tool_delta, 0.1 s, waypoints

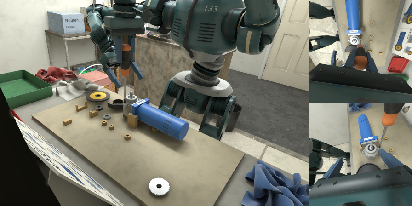R -71 302 733, 61 64 -47, -61 0 -79, 110. L -79 192 646, 0 100 0, -80 0 -60, 29. Base. Camera 438, 3 47 88, 100 -7 0

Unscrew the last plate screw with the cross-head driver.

R500500500500499500500 L500500494500500533471 B500500500
